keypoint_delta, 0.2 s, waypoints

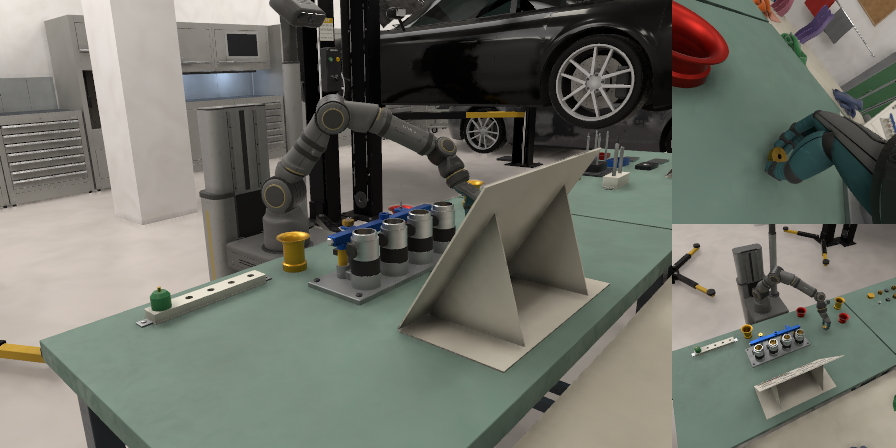R 363 404 1363, 0 100 0, 72 0 -70, 20, tips 13 22 104, 18 53 106, 4 55 105. Base. Camera 419, -1 28 96, 100 4 0

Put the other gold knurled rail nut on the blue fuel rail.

R500500500497499504503500498t500500500i500499500m500498500 B500500500
